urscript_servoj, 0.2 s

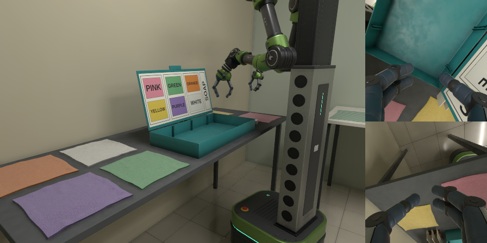R joints 36 12 86 37 -73 147, 531 -425 183, 1 30 -95, -100 0 -1, 18, tips 0 -18 145, 12 17 146, -12 17 146. L joints -18 -35 134 -34 -75 -122, 301 214 209, 2 0 -100, 79 61 2, 40, tips 0 29 146, 12 -28 146, -12 -28 146. Torso joints 784. Base. Camera -691 1334 399, 75 -61 -23, -63 -77 0
servoj([0.6289, 0.2082, 1.5046, 0.6421, -1.2789, 2.5683]) # right
rq_move(219) # right
set_thumb([0.000, -0.018, 0.145]) # right
set_index([0.012, 0.017, 0.146]) # right
set_middle([-0.012, 0.017, 0.146]) # right
servoj([-0.3114, -0.6070, 2.3337, -0.5938, -1.3063, -2.1300]) # left
rq_move(175) # left
set_thumb([0.000, 0.029, 0.146]) # left
set_index([0.012, -0.028, 0.146]) # left
set_middle([-0.012, -0.028, 0.146]) # left
set_torso([0.784])
set_base([0.000, 0.000, 0.0000])

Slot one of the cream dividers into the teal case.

servoj([0.6342, 0.1939, 1.5317, 0.6436, -1.2905, 2.5709]) # right
servoj([-0.3202, -0.6298, 2.3478, -0.6001, -1.2989, -2.1143]) # left
rq_move(174) # left
set_thumb([0.000, 0.030, 0.145]) # left
set_base([-0.033, 0.005, 0.0316])
